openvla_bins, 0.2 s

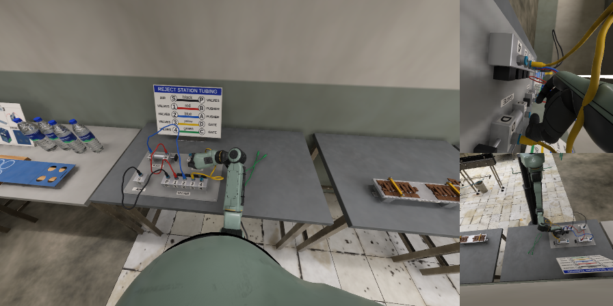R -177 35 846, -46 -15 87, -87 27 -42, 17, tips 22 30 129, 23 77 131, 8 53 82, -13 48 75. Base. Head -15 48. Camera 737, 0 -67 -74

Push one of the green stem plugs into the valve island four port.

125 123 106 120 126 117 29 128 132 128 128 128 128 128 128 132 128 128 129 128 128 128 128 128
